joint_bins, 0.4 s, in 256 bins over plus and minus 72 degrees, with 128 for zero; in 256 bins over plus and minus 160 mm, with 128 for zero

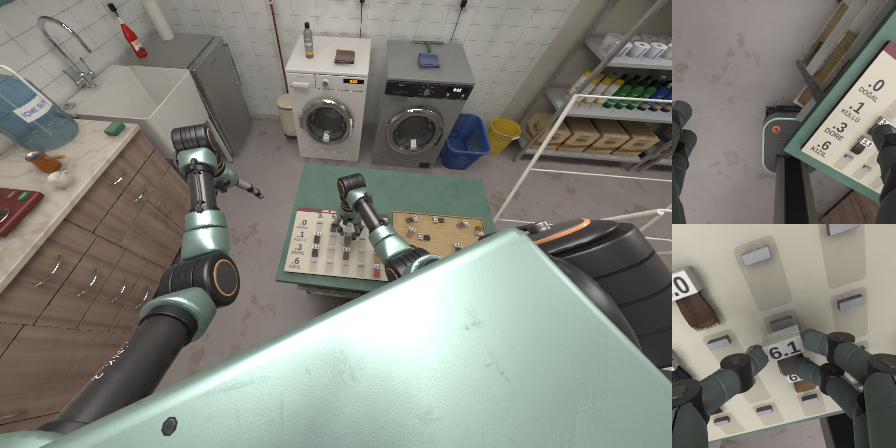R joints 15 2 72 7 -98 134, 460 -229 60, -18 10 -98, -70 -72 6, 20, tips 0 -20 145, 12 20 146, -12 15 145. L joints 44 -17 61 -13 -105 99, 615 92 251, 0 0 -100, 0 -100 0, 126, tips 0 75 145, 12 -74 147, -12 -74 147. Torso joints 945. Base. Head -24 60. Camera 116 -28 829, 45 -20 -87, -41 -91 0

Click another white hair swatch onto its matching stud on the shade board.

131 128 122 129 129 129 6 128 128 128 128 127 128 128 127 128 128 128 128 128 128 128 255 128 128 128 128 128 128 128 128 128 128 128 128 128 128 128
